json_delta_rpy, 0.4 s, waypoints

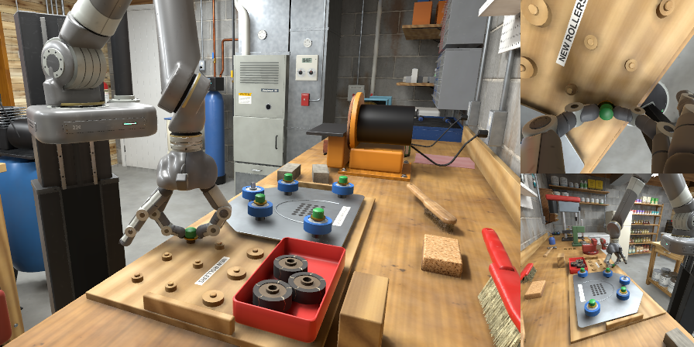R 497 85 926, 0 0 -100, -58 -81 0, 20, tips 0 -24 158, 30 116 164, 0 19 160, -30 117 163. Camera 1115 -222 1234, -76 59 -26, 61 79 1

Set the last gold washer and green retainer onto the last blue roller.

{"arm": {"position": {"x": -2.2, "y": 4.9, "z": 26.7}, "grip": 0.03, "thumb": {"thumb_x": 0.0, "thumb_y": 11.0, "thumb_z": -5.1}, "index": {"index_x": 0.0, "index_y": -12.3, "index_z": 8.3}, "middle": {"middle_x": 0.0, "middle_y": -16.0, "middle_z": -8.0}, "ring": {"ring_x": 0.0, "ring_y": -12.8, "ring_z": 8.6}}}
